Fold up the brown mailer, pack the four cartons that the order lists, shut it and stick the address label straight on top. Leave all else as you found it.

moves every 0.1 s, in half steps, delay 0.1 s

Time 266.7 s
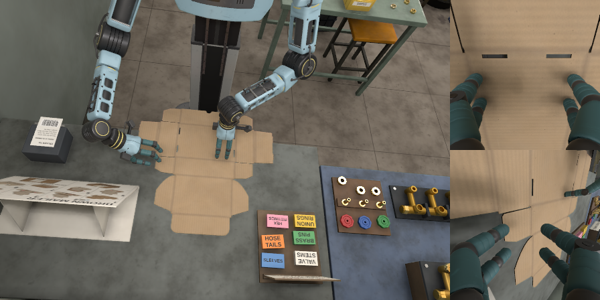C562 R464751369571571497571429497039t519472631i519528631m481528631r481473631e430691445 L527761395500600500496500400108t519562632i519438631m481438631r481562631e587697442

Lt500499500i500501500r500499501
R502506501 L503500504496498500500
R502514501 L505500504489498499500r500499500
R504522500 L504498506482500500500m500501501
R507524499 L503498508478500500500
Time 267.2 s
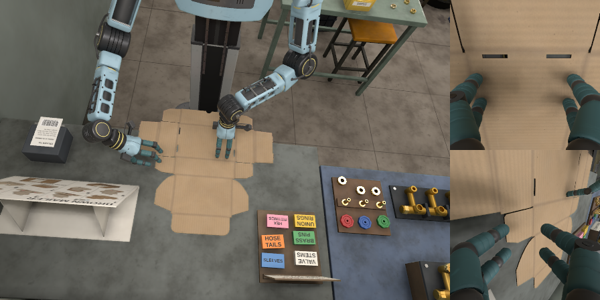C562 R464753369571571498571429497039t519472631i519528631m481528631r481473631e431691444 L527761395500600495497495400108t519562632i519438631m481438631r481562631e588697444

R513522500 L501498507478500500500
R522514500 L502498505481500502500t500500499
R529506500 L502500505486500502500
R531502499
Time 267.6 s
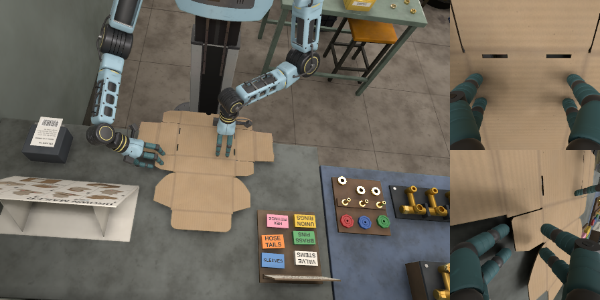C562 R467756369571571498571429497039t519472631i519528631m481528631r481473631e433691442 L527760396499599484497484401108t519562631i519438631m481438631r481562631e591697447

R530494501 L502500501498500499500m500501500e497502507
R530482501 L503502499504500500500
R535466501500500504500 L501504498512500499500t500500501
R544452501500500513500 L502504496520500501500r500501500
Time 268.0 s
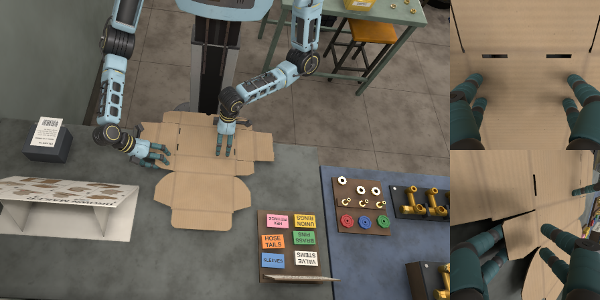C562 R472754369570571497571430497040t519472631i519528631m481528631r481473631e434692444 L527760396499599486497486401108t519562631i519438631m481438631r481562631e590697447

R555448500500500522500 L502504496522500500500
R567454499501500529500 L502506496521500499500
R576468498501500531500 L501504498516500499500
R580482498500500533500
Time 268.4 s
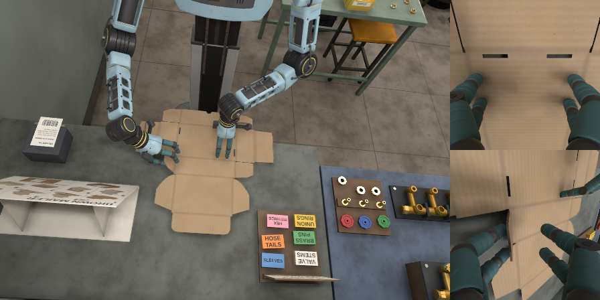C562 R484746368556583498583444497040t519471631i519528631m481528631r481471631e435693444 L527761395500600499497499400108t519562631i519438631m481438631r481563631e587697443

R582500499502500534500 Lr500499500
R580516498502500534500 L502502501
R573532499502500534500
R564546500500500533500
